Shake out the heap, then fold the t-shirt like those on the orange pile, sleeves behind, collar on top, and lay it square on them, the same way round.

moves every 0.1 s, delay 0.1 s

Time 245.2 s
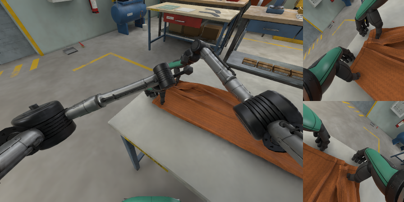C548 R529602380498599490420505560050t515514625i521580626m504579625r487580621l472582609e568559292 L510603348512599500540496408050t515486624i521421625m504421625r488420622l472418609e437565290 E500536

hold
Rt500503500i500497500m500498501r500497500l500496500 Lt500497500i500503500m500502501r500503500l500503500
R501503499t500505500i500495500m500496501r500495500l500494500 L501504499t500495500i500505500m500504501r500505500l500505500
R502503499i500495500m500495501r500495500l500494500 L501503498t500495500r500505500
Rt500505500i500494500m500495500r500495500l500494500 L502503497t500495500i500505500m500505500r500505500l500505500
R503503498t500505500i500494500m500495500r500495500l500494500 Lt500496500i500505500m500505500r500505500l500505500
R503503498t500505500i500494500m500495500r500495500l500495500 L501504498t500496500m500505500r500505500l500505500
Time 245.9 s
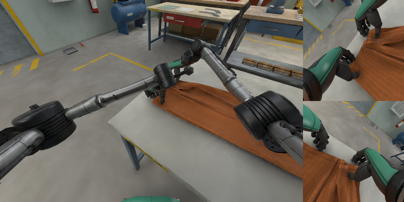C548 R529602379498599490420505560039t515519625i521572626m504574625r488573621l472573609e569560291 L510603348512599500540496408039t515481624i521427625m504426625r488427622l472425609e437565290 E500536

R503503499t500506500i500494500m500495500r500495500l500495500 L501503497t500496500i500505500m500505500r500505500l500505500
R503503499t500506500i500494500m500495500r500495500l500495500 L501503497t500495500i500505500m500504500r500505500l500505500
R503503499t500506500i500494500m500495500r500495500l500495500 L501504498t500495500i500505500m500504500r500505500l500505500
R502503499t500507499i500494499m500495500r500495500l500495500 L501503498t500495500i500505500m500504500r500505500l500505500
R502503499t500507499i500493499m500495500r500495500l500495500 L501503498t500495500i500505500m500504501r500506500l500505500
